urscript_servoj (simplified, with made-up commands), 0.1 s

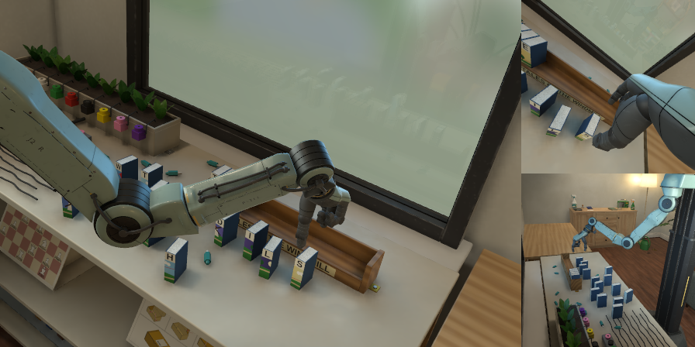R joints 45 32 83 25 -88 -39, 606 -390 915, 0 0 -100, 100 -1 0, 52, tips 20 7 149, 20 105 150, 8 53 90, -14 48 79. Torso joints 642. Base. Camera -246 -746 1591, 73 44 -52, 57 -81 12
servoj([0.7932, 0.5619, 1.4539, 0.4369, -1.5303, -0.6873])
rq_move(139)
set_thumb([0.020, 0.007, 0.149])
set_index([0.020, 0.105, 0.150])
set_middle([0.008, 0.053, 0.090])
set_ring([-0.014, 0.048, 0.079])
set_torso([0.642])
set_base([0.000, 0.000, 0.0000])

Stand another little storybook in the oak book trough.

servoj([0.7923, 0.5603, 1.4499, 0.4361, -1.5254, -0.6891])
rq_move(138)
set_base([0.000, 0.000, -0.0005])
